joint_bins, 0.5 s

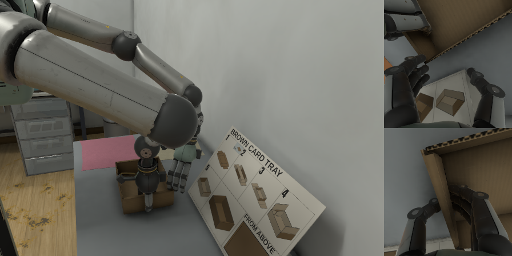R joints 68 30 -111 102 -60 -26 80, 390 -124 19, 2 2 -100, 20 98 2, 6, tips 0 -12 144, 23 9 145, 0 11 146, -23 14 146. L joints 75 -10 -116 46 -58 22 20, 517 -100 67, -21 -21 -96, 64 71 -30, 78, tips 0 49 145, 23 -51 146, 0 -47 147, -23 -47 147. Torso joints 853. Base. Camera 202 -793 670, 39 80 -45, 91 -41 8

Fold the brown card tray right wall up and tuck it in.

135 131 133 143 115 129 141 16 128 126 129 128 129 128 128 130 128 128 131 128 148 149 143 174 115 116 137 119 128 121 128 128 131 127 128 135 128 128 134 128 129 128 128 128
